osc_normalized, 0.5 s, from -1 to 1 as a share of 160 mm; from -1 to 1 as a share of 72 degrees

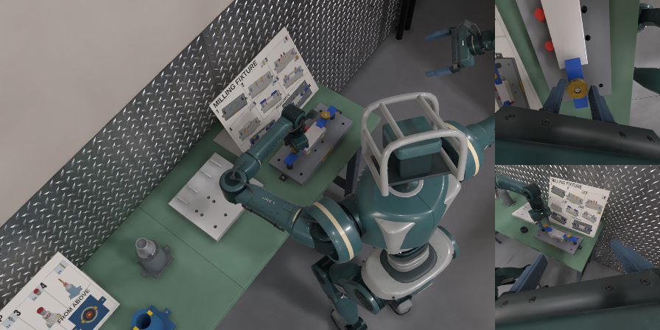R 317 -352 401, 61 60 -52, 77 -60 21, 110. L 440 70 97, 0 0 -100, -100 10 0, 40. Base. Camera -376 571 1721, 46 -18 -87, -53 -84 -11

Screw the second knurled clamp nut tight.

[0.000, 0.000, 0.000, 0.000, 0.000, 0.000, -1.00, 0.001, 0.000, 0.001, -0.001, 0.001, 0.807, 0.27, 0.000, 0.000, 0.000]
